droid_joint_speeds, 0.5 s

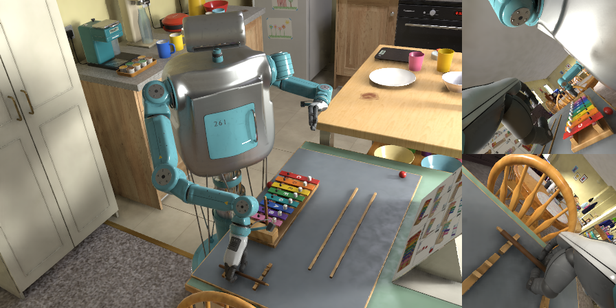R joints 55 14 -62 68 10 -93 98, 577 -181 12, 0 0 -100, 60 -80 0, 11, tips 18 29 106, 18 66 107, 6 43 74. L joints -58 5 54 127 139 -76 -98, 159 321 182, 59 -49 -64, -49 41 -76, 19, tips 16 -23 106, 17 -71 108, 7 -44 74. Torso joints 328. Base. Camera 1517 -466 1098, -80 26 -54, 37 93 -9

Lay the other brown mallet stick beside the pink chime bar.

[0.00, 0.00, 0.00, 0.00, 0.00, 0.00, 0.00, 0.97, 0.000, 0.010, 0.001, 0.002, -0.015, 0.000, 0.000, 0.000, 0.000, 0.00, 0.00, 0.00, 0.00, 0.00, 0.00, 0.00, 0.80, 0.000, 0.000, 0.000, 0.000, 0.000, 0.000, 0.000, 0.000, 0.000, 0.000, 0.000, 0.000, 0.000]
